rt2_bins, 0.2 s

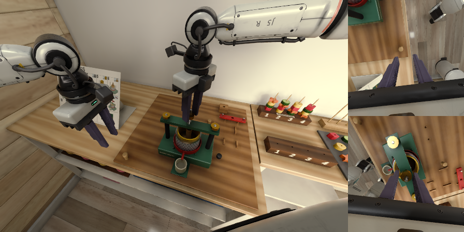R 447 -153 236, 1 0 -100, 48 -88 1, 38. L 439 130 204, -1 0 -100, -86 50 0, 39. Base. Head -14 45. Camera 149 -20 549, 69 -17 -71, -24 -97 0

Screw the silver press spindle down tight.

0 128 128 128 128 128 216 179 128 128 128 128 128 128 178 128 128 128 128 128
